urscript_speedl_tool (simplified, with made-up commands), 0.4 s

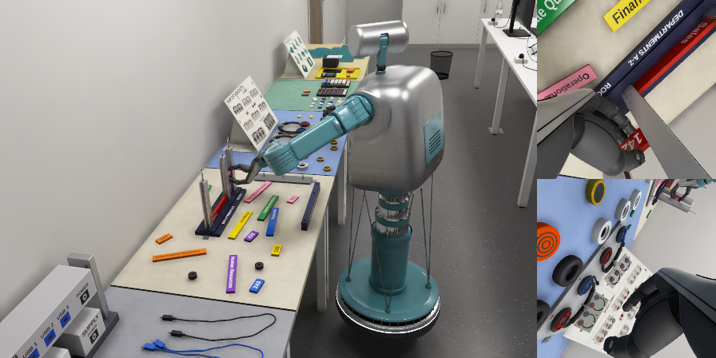R 260 873 2385, -65 32 69, -72 1 -69, 27, tips 15 17 124, 15 76 125, 7 44 74. L -211 883 1730, -97 1 25, -1 -100 1, 22, tips 15 -28 124, 21 -65 125, 4 -65 125. Base. Camera 1005, -3 47 88, 100 6 0

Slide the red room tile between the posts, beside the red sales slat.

right: speedl(in_tool([0.000, 0.000, 0.000, 0.00, 0.00, 0.00]), a=5)
right: rq_move(183)
right: set_thumb([0.000, 0.000, 0.000])
right: set_index([0.000, 0.000, 0.000])
right: set_middle([0.000, 0.000, 0.000])
left: speedl(in_tool([0.000, -0.069, 0.000, 0.00, 0.00, 0.00]), a=5)
left: rq_move(235)
left: set_thumb([0.000, 0.000, 0.000])
left: set_index([0.000, 0.000, 0.000])
left: set_middle([0.000, 0.000, 0.000])
set_base([0.000, 0.000, 0.000])
